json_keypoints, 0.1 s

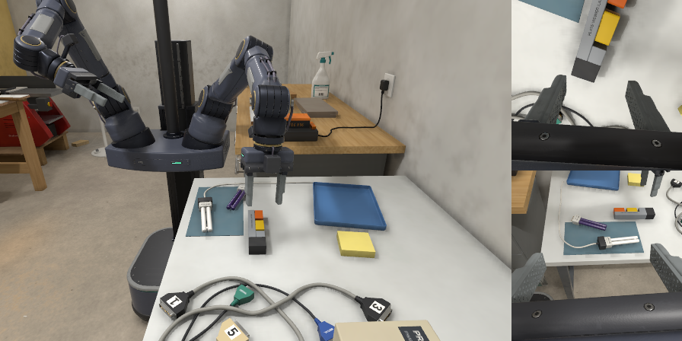R 435 -24 308, 3 86 -50, 99 4 13, 110. L 630 390 118, 13 -5 -99, -30 95 -9, 62. Camera 1281 384 479, -91 -2 -40, -2 100 1
{"right": {"points": [431.2, -127.6, 368.2, 371.0, -26.3, 299.3, 499.7, -21.5, 316.6]}, "left": {"points": [615.1, 395.5, 237.3, 618.3, 428.5, 114.9, 642.7, 350.6, 122.0]}}

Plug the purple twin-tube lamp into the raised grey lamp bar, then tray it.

{"right": {"points": [431.0, -127.5, 368.1, 370.8, -26.1, 299.3, 499.6, -21.2, 316.7]}, "left": {"points": [638.9, 384.8, 221.0, 642.5, 422.5, 100.0, 656.0, 341.7, 103.0]}}
